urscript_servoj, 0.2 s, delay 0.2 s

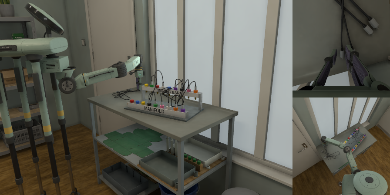R joints -14 99 -89 59 -83 96 -122, 698 453 838, 0 -1 -100, -27 96 -1, 24. Torso joints 574. Base. Camera 689 -1544 1313, 3 96 -27, 100 -4 -4
servoj([-0.2485, 1.7213, -1.5556, 1.0245, -1.4504, 1.6689, -2.1351])
rq_move(203)
set_torso([0.574])
set_base([0.000, 0.000, 0.0000])

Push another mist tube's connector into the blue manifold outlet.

servoj([-0.2406, 1.6950, -1.5690, 1.0426, -1.4637, 1.6414, -2.1312])
set_base([0.000, 0.000, -0.0002])
